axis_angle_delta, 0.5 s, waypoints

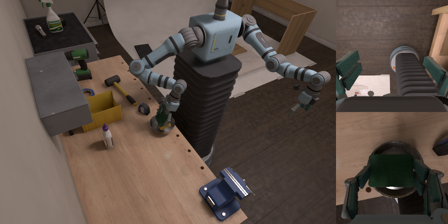R 170 -410 90, -7 -34 -94, -98 21 0, 83. L 552 212 193, 0 0 -100, 0 -100 0, 120. Camera 864 -853 997, -57 39 -72, 51 86 6

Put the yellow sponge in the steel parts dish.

right position: -1.0 0.2 -3.8; rotation: -0.18 0.15 -0.97 3.0; gripper: 8.2
left position: 0.0 0.0 0.0
